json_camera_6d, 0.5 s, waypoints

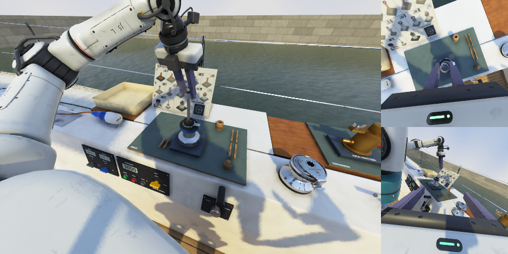R 355 226 74, -47 -52 72, 86 -46 22, 128. L -6 -128 472, 18 50 84, 87 33 -38, 29. Base. Head 33 40. Camera 495, 0 -76 -65
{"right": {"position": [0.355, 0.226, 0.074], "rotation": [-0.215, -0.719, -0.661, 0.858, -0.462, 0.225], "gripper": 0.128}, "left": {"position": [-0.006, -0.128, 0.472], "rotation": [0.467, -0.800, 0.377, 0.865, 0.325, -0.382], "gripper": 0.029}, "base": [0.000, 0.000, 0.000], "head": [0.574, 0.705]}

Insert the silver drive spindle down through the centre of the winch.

{"right": {"position": [0.355, 0.226, 0.074], "rotation": [-0.215, -0.719, -0.661, 0.858, -0.463, 0.224], "gripper": 0.128}, "left": {"position": [-0.006, -0.084, 0.509], "rotation": [0.468, -0.799, 0.378, 0.865, 0.325, -0.382], "gripper": 0.024}, "base": [0.000, 0.000, 0.000], "head": [0.572, 0.705]}
